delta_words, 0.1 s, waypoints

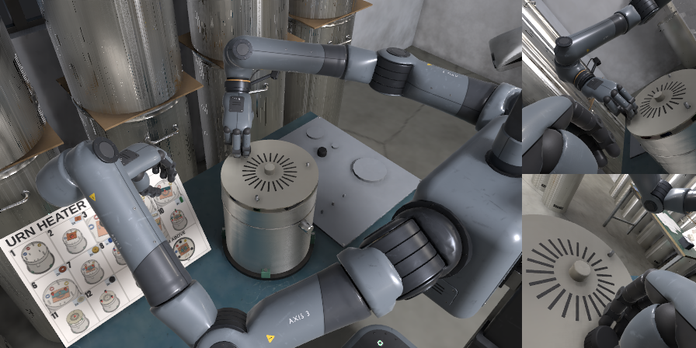R -43 705 805, -1 100 1, -6 1 -100, 25, tips 17 24 123, 25 67 124, 6 66 123, -13 41 60. L -198 619 598, 18 94 30, -49 35 -80, 20, tips 17 -29 123, 25 -65 125, 6 -65 124, -14 -66 121. Base. Camera 991, 0 70 71, 100 0 0

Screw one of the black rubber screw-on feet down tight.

R right 2 near 3 cw 19 close 16t501509498i500500500m500500500r500501497 L right 1 up 1 near 1 tipaway 0 open 1t500501500i500500500m500500500r500500500 B500500501
